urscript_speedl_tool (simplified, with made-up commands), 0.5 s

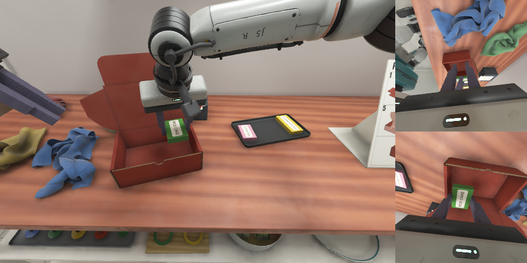R -63 288 359, -10 93 36, -96 0 -27, 56. L -323 204 305, 52 84 15, -27 0 96, 26. Base. Camera 394, 0 64 77, 100 0 0

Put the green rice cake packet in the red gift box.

right: speedl(in_tool([0.012, 0.007, 0.035, 0.00, 0.00, 0.00]), a=5)
right: rq_move(150)
left: speedl(in_tool([0.000, 0.000, 0.000, 0.00, 0.00, 0.00]), a=5)
left: rq_move(203)
set_base([0.000, 0.000, 0.000])
